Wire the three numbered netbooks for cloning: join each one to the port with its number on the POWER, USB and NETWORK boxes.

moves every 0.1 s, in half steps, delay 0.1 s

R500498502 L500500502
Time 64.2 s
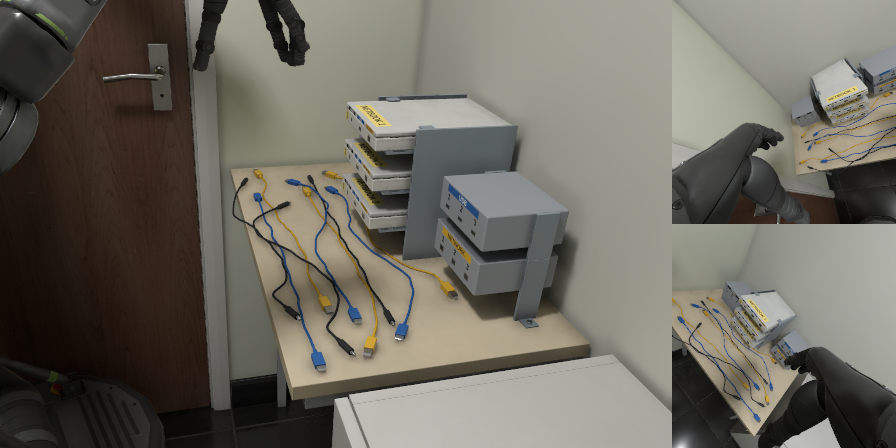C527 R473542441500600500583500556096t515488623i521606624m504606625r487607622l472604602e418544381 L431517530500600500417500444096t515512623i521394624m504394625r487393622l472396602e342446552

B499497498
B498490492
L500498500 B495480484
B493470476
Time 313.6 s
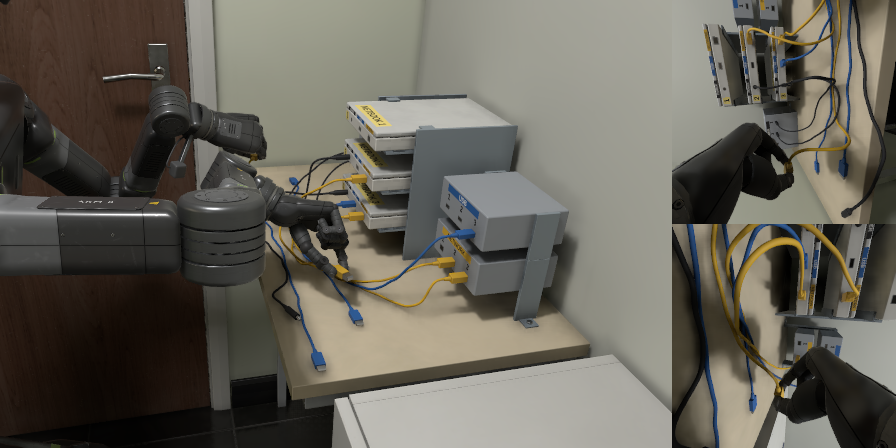C527 R506627461553562443577493564003t513534625i516559627m507545563r490543557l478542551e471580396 L462612542524562575403507525002t512465624i516442626m507455563r489457556l478458551e391643541

R511492505500476500500e501486472 L507458419500550500500
R511492505502476501500 L509454419499552502500
R511492505502476501500 L511454420497552501500t510481493i497521490
R511492505502476501500 L513452421498552499500
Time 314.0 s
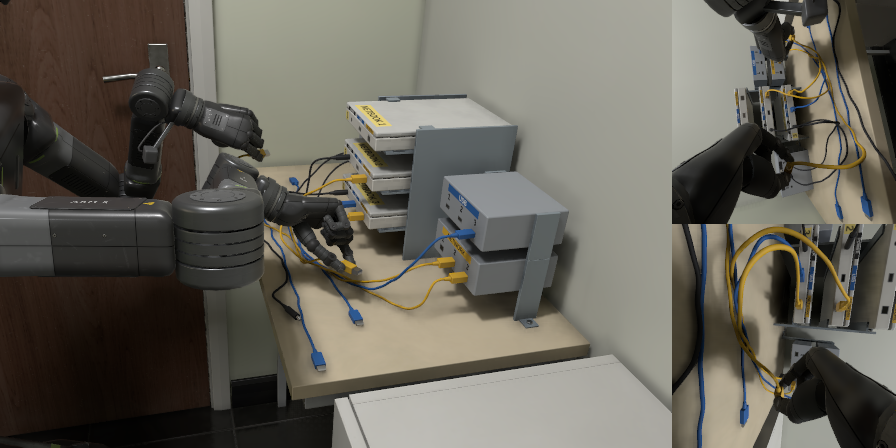C527 R508626463562563452565493575003t513534625i516559627m507545563r490543557l478542551e471578390 L464604525548562562418506557000t507461623i523443626m507455563r489457556l478458551e399639539

R512492503500476500500 L517452421498550499500t513481493e548464498
R511492505500478500500 L522448420500550500500t513479492i501520491e547450511
R511494505500478500500 L529446419500550500500e546438521
R513494505502476501500 L543446422498546499500e549440507
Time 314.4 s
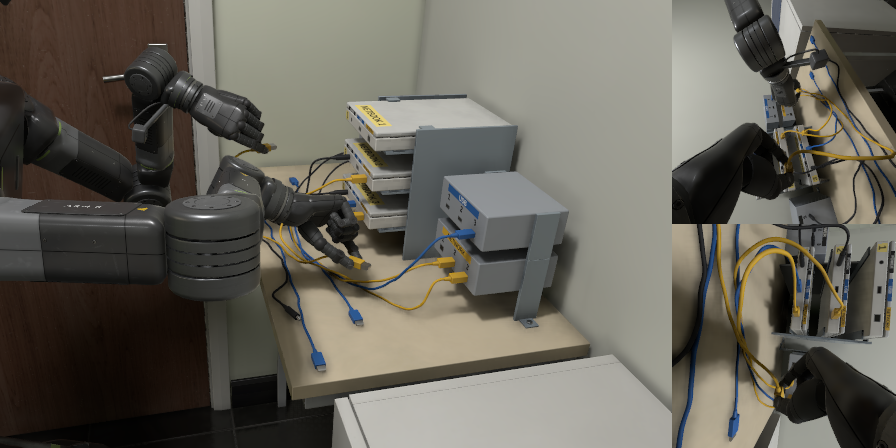C527 R511625464568563463552494585003t513534625i516559627m507545563r490543557l478542551e471577384 L469594508567562541443506582002t515466625i516442626m507455563r489457556l478458551e409629540

R514494503502476501500 L559450429497542501500t502478492e551450486
R516494504502476501500 L584460452497538501500e547460474
R517494507500476500500 L604472478500530500500e538466477
R517496507500478500500 L609488503500518500500e529474482
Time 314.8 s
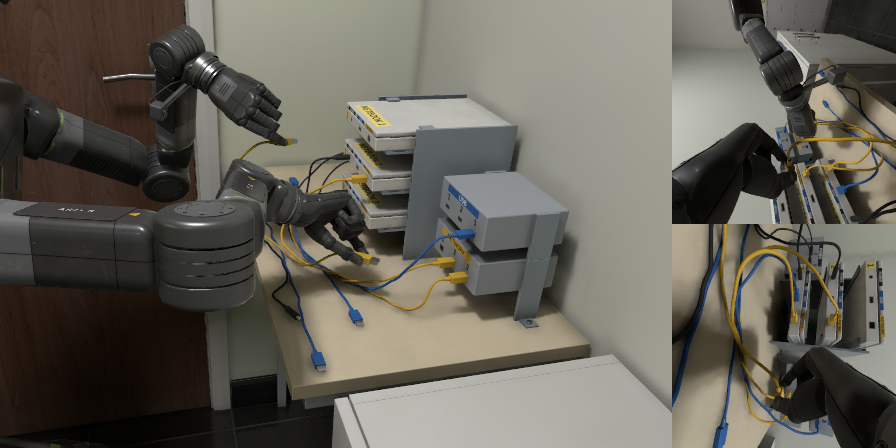C527 R515624466573563475538493592003t513534625i516559627m507545563r490543557l478542551e470576378 L483586496575563521468507595002t517465625i516441626m507455563r489457556l478458551e419620537

R517492507500478500500 L600496515t500478492
R517492507502482501500 L581500518
R515492506502486501500 L560500516499498497500
R509494504500490500500 L536502513
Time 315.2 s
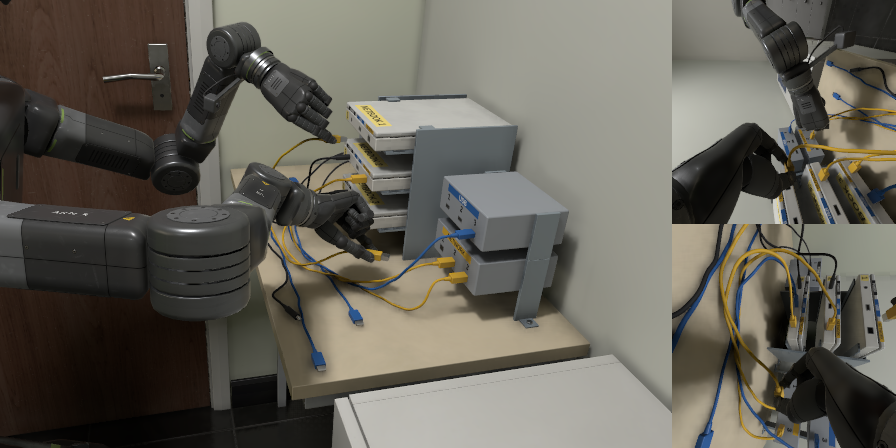C527 R519624468576564485524493597003t513534625i516559627m507545563r490543557l478542551e469576375 L502585498576563516474507596002t515465625i516442626m507455563r489457556l478458551e423615534

R506496502500494500500 L519502508t501481493i503518493m500500499r500500499
R501498503 L507500503t501487496i502512496
L504498502t501489497i502510497
L499498502i502511497
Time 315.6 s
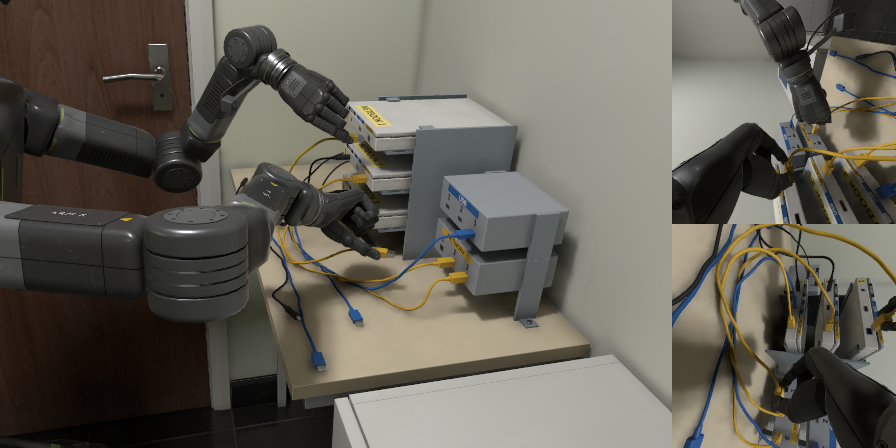C527 R520623469576564488521493598003t513534625i516559627m507545563r490543557l478542551e469576374 L506585499576563517473507596003t513465625i516441626m507455563r490457556l478458551e423615534

hold
hold
hold
hold
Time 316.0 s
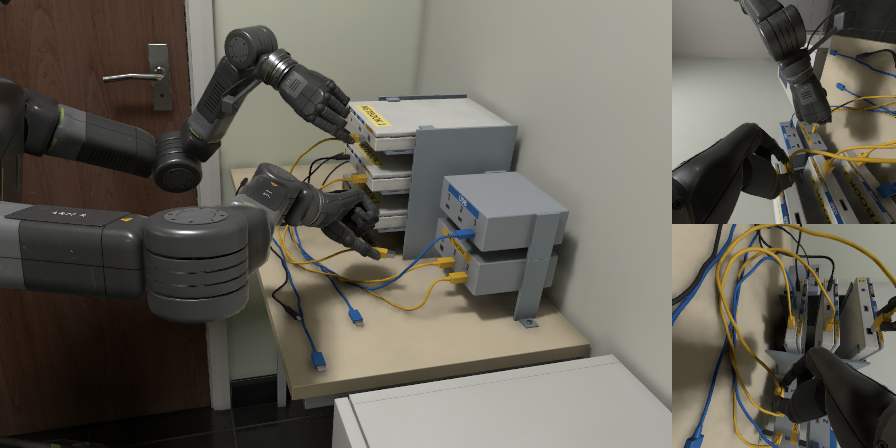C527 R520623469576564488521493598003t513534625i516559627m507545563r490543557l478542551e469576375 L507585499576563517473507596003t513466625i516441626m507455562r490457556l478458551e423615534

R497498501 L497500501
R497498503
Rt501513496r500501499l500500499 L497498501
hold
hold
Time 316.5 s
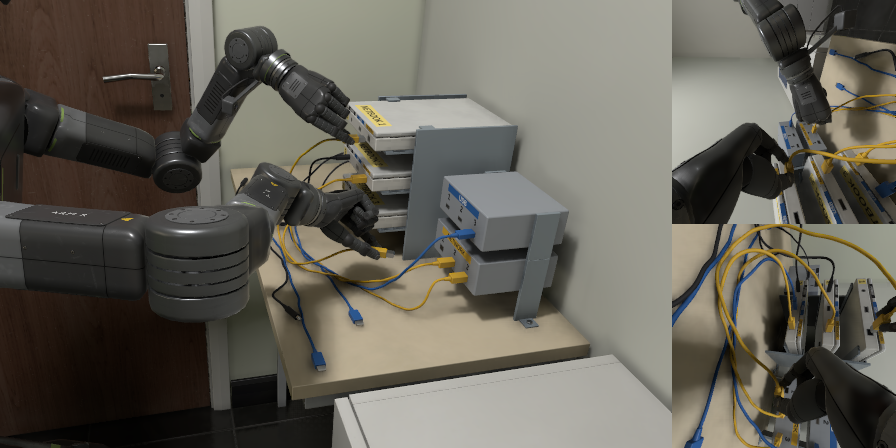C527 R520623469576564488521493598003t512534625i516559627m507545563r490543556l478542551e469576375 L507585499576563517473507596003t513466625i516441626m507455562r490457556l478458551e423615534

Re501512498
Re500542494
Re499570491
Re496582494
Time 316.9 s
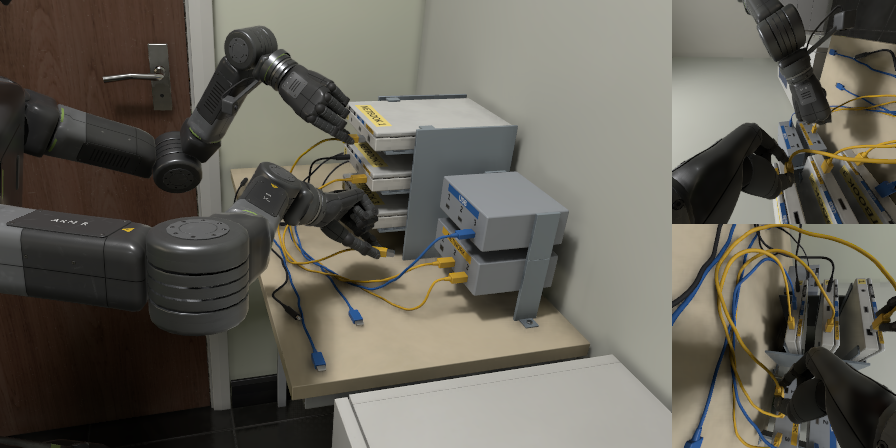C527 R520623469576564488521493598002t512534625i516559627m507545563r490544556l478542551e469583374 L507585499576563517473507596003t513466625i516441626m507455562r490457556l478458551e423615534

Re492584499
Re488584504
Re485584509
Re483584515
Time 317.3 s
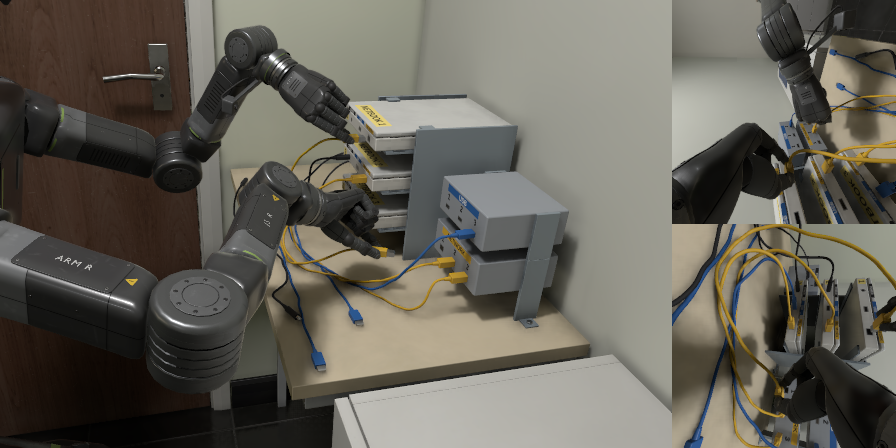C527 R520623469576564488521493598002t512534625i516559627m507545563r490544556l478542551e467599374 L506585499576563517473507596003t513466625i516441626m507455562r490457556l478458551e423615534

Re478582521 L497498501
Re474582526
Re472580532
R497498501e469580539
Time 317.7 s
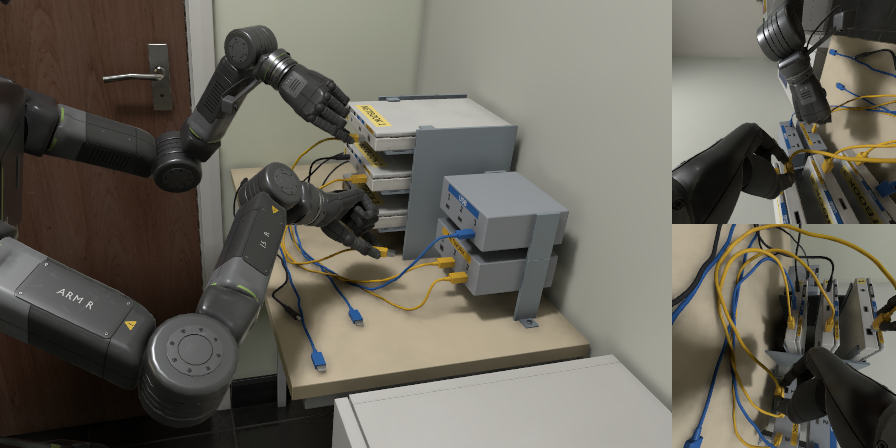C527 R520623469576564488521493598002t512534625i516559627m507545563r490544556l478542551e462616379 L506585499576563517473507596003t513466625i516441626m507455562r490457556l478458551e423615534

Rt503513497e465574544
Re462570549
Re458568556
R498498499t503513496e455564564
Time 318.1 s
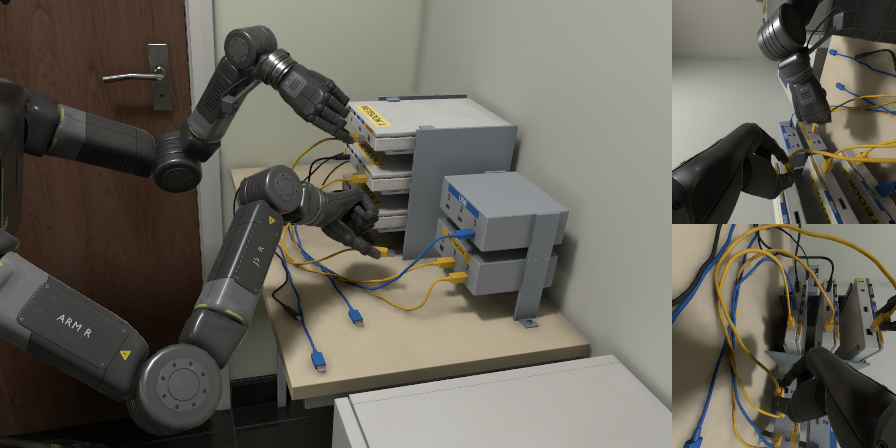C527 R520623469576564488521493598003t512534625i516559627m507545563r490544556l478542551e455630388 L506585499576563517473507596003t513466625i516441626m507455562r490457556l478458551e423615534

Re450556568
Re453546567
R498498499e468528545
Re488512519
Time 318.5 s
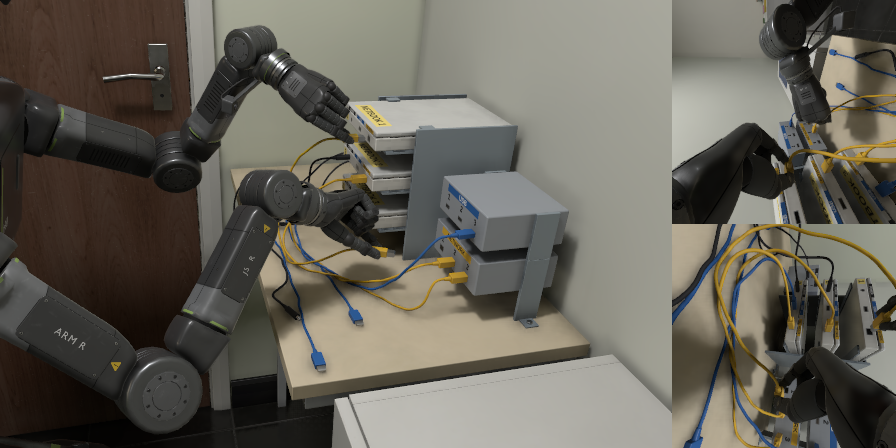C527 R520623469576564488521493598002t512534625i516559627m507545563r490544556l478542551e446639401 L506585499576563517473507596003t513466625i516441626m507455562r490457556l478458551e423615534

hold
hold
hold
R508498501500492500500e514486482
R522498505500482500500e528474464
